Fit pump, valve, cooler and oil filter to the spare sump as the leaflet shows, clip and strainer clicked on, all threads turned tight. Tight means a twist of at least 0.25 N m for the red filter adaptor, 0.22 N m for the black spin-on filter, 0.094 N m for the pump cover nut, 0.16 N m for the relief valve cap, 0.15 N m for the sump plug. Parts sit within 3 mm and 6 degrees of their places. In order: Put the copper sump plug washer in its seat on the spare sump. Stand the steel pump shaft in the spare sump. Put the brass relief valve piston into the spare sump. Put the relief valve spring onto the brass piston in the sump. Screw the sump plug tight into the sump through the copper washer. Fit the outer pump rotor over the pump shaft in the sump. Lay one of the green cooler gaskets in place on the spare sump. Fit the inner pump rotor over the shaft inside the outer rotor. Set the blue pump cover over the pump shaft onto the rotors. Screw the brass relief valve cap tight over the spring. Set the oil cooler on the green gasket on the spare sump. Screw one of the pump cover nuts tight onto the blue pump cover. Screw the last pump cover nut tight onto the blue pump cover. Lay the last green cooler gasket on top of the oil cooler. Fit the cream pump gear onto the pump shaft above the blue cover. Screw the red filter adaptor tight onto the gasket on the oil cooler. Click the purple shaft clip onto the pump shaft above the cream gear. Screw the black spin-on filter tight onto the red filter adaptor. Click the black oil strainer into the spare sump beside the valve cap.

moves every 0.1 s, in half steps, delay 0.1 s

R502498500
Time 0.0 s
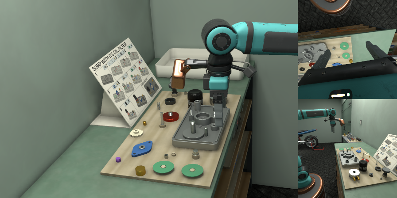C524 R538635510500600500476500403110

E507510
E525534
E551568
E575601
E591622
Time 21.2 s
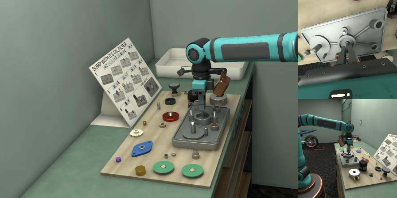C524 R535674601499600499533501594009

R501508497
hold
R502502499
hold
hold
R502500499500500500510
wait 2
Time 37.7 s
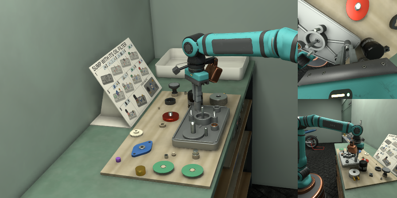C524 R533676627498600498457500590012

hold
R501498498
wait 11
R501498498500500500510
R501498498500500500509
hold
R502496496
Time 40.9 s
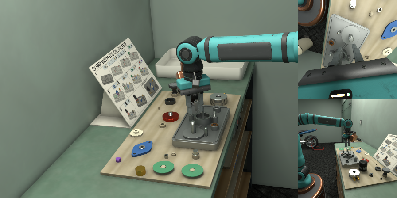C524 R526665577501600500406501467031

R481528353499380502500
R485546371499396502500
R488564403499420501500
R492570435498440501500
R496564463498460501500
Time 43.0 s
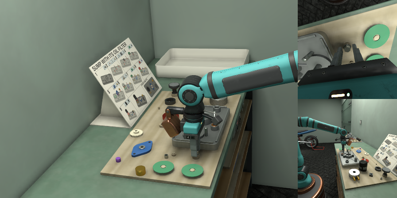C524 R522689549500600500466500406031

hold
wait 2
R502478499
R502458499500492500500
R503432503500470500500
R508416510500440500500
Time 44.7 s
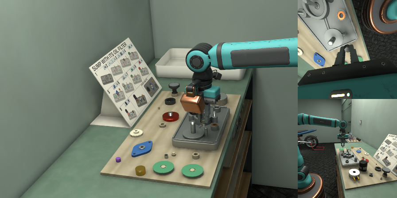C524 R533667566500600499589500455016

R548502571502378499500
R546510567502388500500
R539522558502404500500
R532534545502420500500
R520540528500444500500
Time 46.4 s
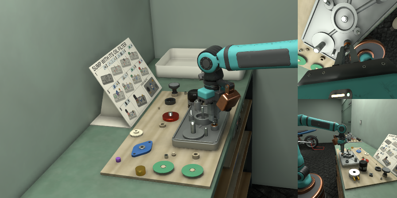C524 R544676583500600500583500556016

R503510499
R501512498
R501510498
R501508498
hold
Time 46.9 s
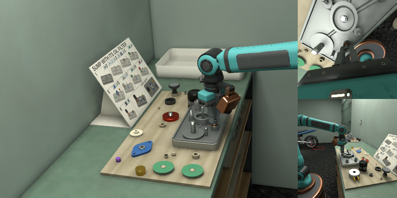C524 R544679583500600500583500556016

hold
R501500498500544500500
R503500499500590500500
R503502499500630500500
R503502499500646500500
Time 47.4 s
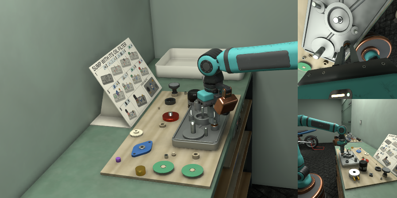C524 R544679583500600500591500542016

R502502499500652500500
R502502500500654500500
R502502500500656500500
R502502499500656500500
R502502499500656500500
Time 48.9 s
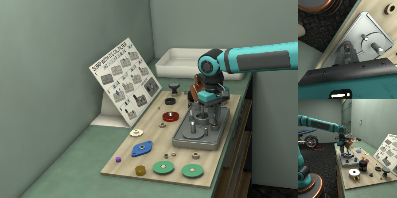C524 R544679583500600500410500457016

R501502498500656500500
R500502498500656500500
R500502500500654500500
R500502500500654500500
R500502500500654500500
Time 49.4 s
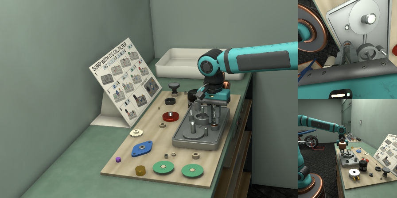C524 R544679583500600500416500555016

R500502500500656500500
R500502500500656500500
R500502500500656500500
R500502500500648500500
R500502500500610500500
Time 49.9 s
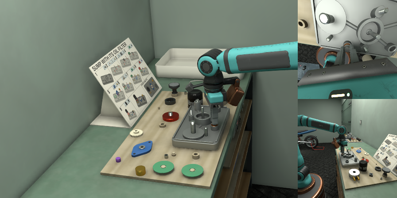C524 R544679583500600500503500600016

R500500500500566502500
hold
hold
hold
hold
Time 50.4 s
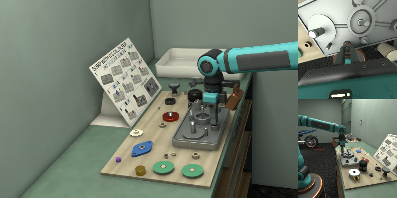C524 R544679583500600500540500592016

R502498499500500500500
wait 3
R502500499500456500511
R500500500500410500500
R502500499500372500500
R501500498500356502500
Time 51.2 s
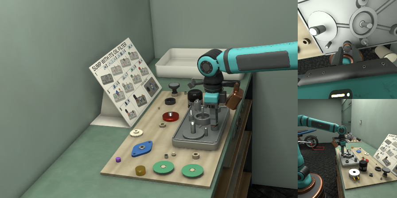C524 R544680583500600500525500597027

R502498498500352502500
R502498498500350500500
R503498499502348501500
R503498499502348501500
R503498497502348501500
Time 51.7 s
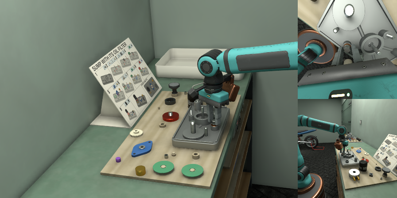C524 R544680583500600500434500575027

R502496499500348500500
R501498497500348500500
R502498500500348500500
R502498498500350500500
R502498498500350500500
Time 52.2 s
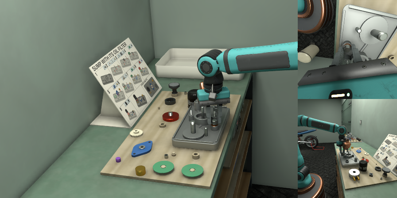C524 R544680583500600500401500484027

R501496498500348500500
R501498498499348502500
R501498499500348503500
R502498499501348502500
R502498499501348502500
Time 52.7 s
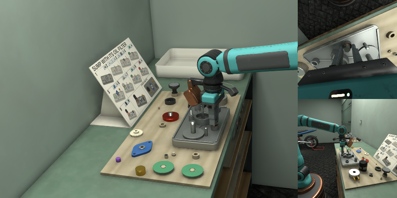C524 R544680583500600500452500412027

R502496500500348500500
R502498500500350500500
R502498498500350500500
R503498499500350500500
R501498498500348500500
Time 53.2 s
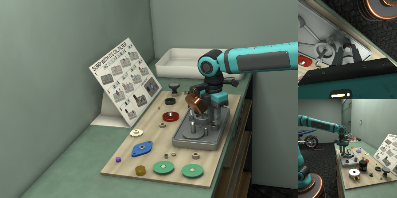C524 R544680583500600500556500417027

R501498499500348500500
R502498499500356500500
R502498499500392500500
hold
hold
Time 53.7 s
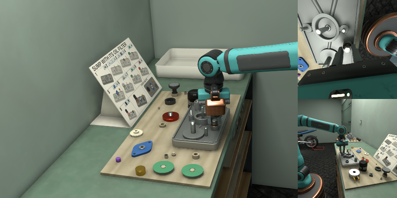C524 R544680583500600500600500499027

hold
hold
hold
R500498498500544500473
R500498498500590500500
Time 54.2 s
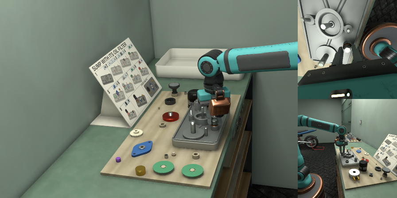C524 R544680583500600500599500511027

R502498498500628500500
R502498498500644500500
R501498498500650500500
R501498497500652500500
R502498499500652500500
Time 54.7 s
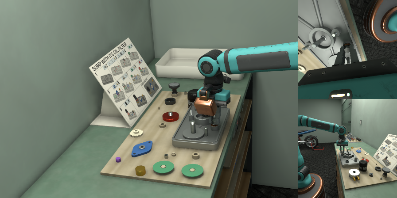C524 R544680583500600500581500441016

R501498499500652500500
R501498498500652500500
R501498498500652500500
R500498498500652500500
R500498500500652500500
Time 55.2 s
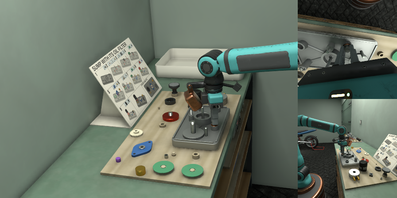C524 R544680583500600500503500400016

R500498500500652500500
R500498500500652500500
R500498500500652500500
R500498500500650500500
R500498500500650500500
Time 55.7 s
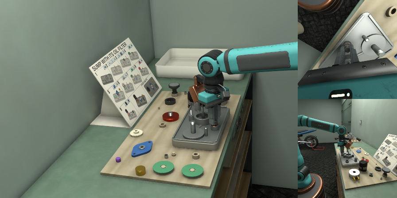C524 R544680583500600500412500453016

R500498500500652500500
R500498500500652500500
R502498500500652500500
R502498499500652500500
R502498499500652500500
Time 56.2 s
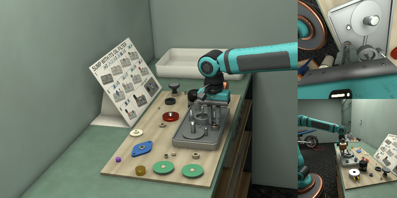C524 R544680583500600500413500549016

R502498499499652498500
R501498498498652499500
R503498499498652499500
R502498499500644500500
R502498500500606500500
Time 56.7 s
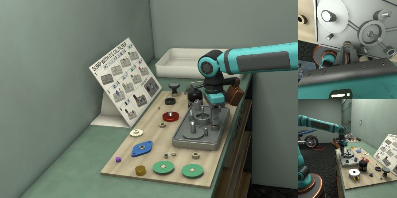C524 R544680583500600500495500600016

R502498500500564500500
hold
hold
hold
hold
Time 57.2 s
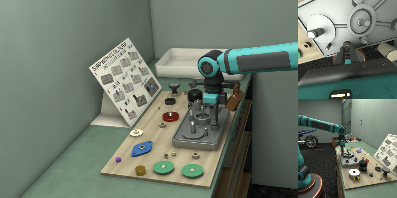C524 R544680583500600500541500591016

R502496499500454500511
R502496499500410500500
R502498499500372500500
R501498498500356500500
R502498498500350500500
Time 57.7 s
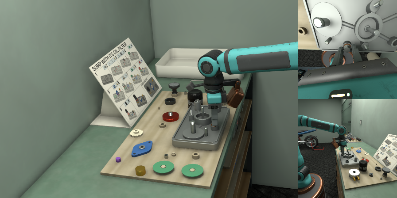C524 R544680583500600500498500600027

R500498498500348500500
R501498498500348500500
R501498498500348500500
R501498498502350501500
R502498499501350502500
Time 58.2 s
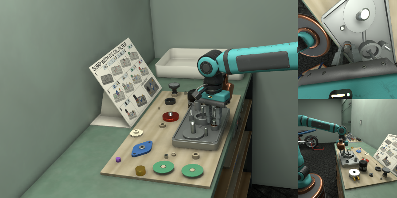C524 R544680583500600500415500552027

R502498499501350502500
R502498500500348500500
R502498498500348500500
R502496498500348500500
R503496499500348500500
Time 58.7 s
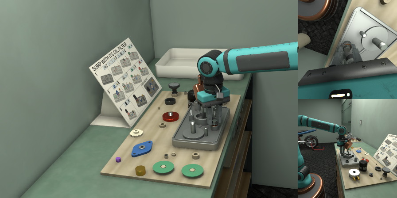C524 R544680583500600500410500456027

R503496499500348500500
R501498499500348500500
R502498499500348500500
R502498499501348502500
R502498500500348502500
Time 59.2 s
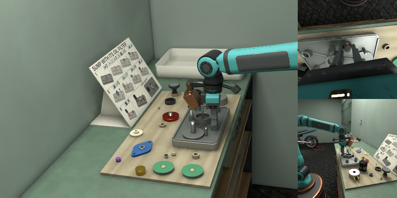C524 R544680583501600500489500401027

R502498498500350500500
R500498498500350500500
R501498498498350499500
R501498498498348499500
R501498499500348500500
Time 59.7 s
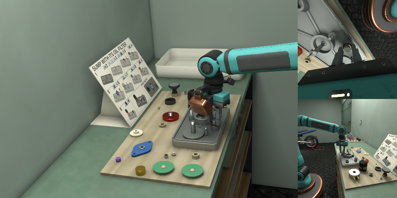C524 R544680583500600500578500437027

R502498499500356500500
R502498499500394500500
R502498500500436500500
hold
hold
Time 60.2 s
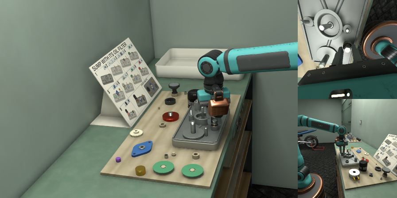C524 R544680583500600500600500508027

hold
hold
R502498498500546500473
R502498498500590500500
R502498498500628500500
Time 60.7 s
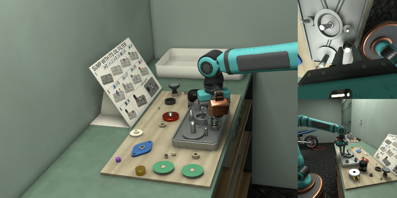C524 R544680583500600500600500501027

R502498498500644500500
R502498500500650500500
R502498499500652500500
R502498499500652500500
R501498499500652500500
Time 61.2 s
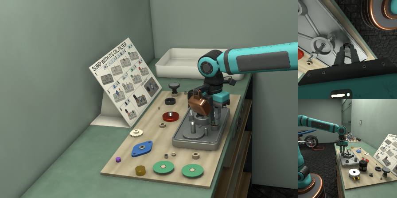C524 R544680583500600500559500419018

R501498498500652500500
R501498498500652500500
R500498498500650500500
R500498500500650500500
R500498500500652500500
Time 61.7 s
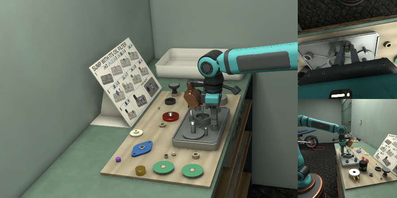C524 R544680583500600500464500407018

R502498499500652500500
R502498499500652500500
R501498498500652500500
R501498498500652500500
R501498498500652500500
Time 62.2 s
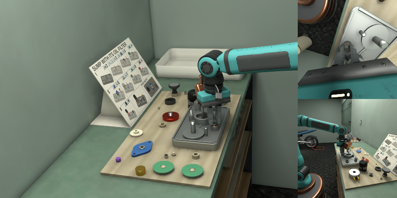C524 R544680583500600500402500481018

R500498500500652500500
R502498500500652500500
R502498499500652500500
R502498499500652500500
R502498499500652500500
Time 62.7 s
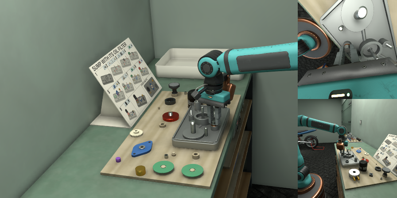C524 R544681583500600500432500573018

R501498498500652500500
R501498498500652500500
R500498498500644500500
R500498500500606500500
R502498500500562500500
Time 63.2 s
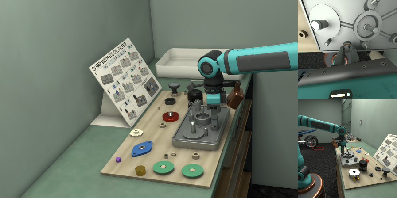C524 R544681583500600500524500597018

hold
hold
hold
hold
R502498499500456500510
R502498499500412500509
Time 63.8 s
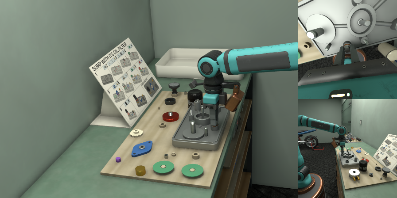C524 R544681583500600500541500591018

R502498499500372500500
R501498498500356500500
R500496498500350500500
R500496498500350500500
R501498498500348500500
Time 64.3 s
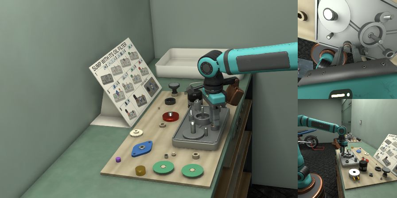C524 R544681583500600500469500595027

R503498499500348500500
R501498498502348501500
R502498499501348502500
R502498499501350502500
R502498500500350500500
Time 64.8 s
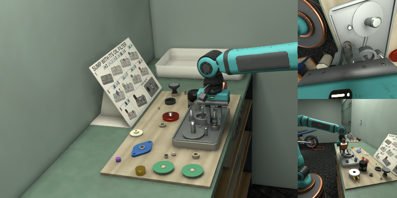C524 R544681583500600500403500525027

R502498498500348500500
R502498498500348500500
R503498499500348500500
R503496499500348500500
R501496499500348500500
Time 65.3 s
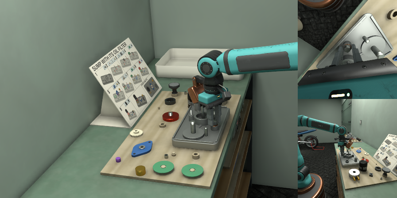C524 R544681583500600500421500439027

R502496499498348501500
R501498497498350501500
R502498500500350500500
R502498498500350500500
R502498498500348500500
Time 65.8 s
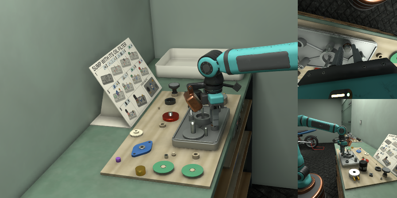C524 R544680583500600500519500402027

R501498498500348500500
R501498498500348500500
R501498499500348500500
R502498499500356500500
R502498499500394500500
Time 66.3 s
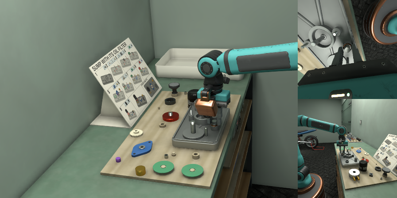C524 R544681583500600500593500463027

R502498500500438500500
hold
hold
hold
hold
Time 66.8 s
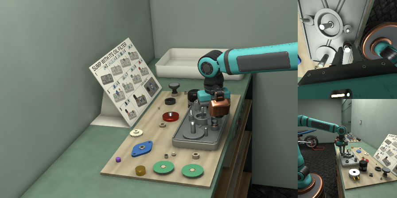C524 R544681583500600500600500509027

R500498498500544500473
R500498498500588500500
R500498498500628500500
R502498498500644500500
R502498500500648500500
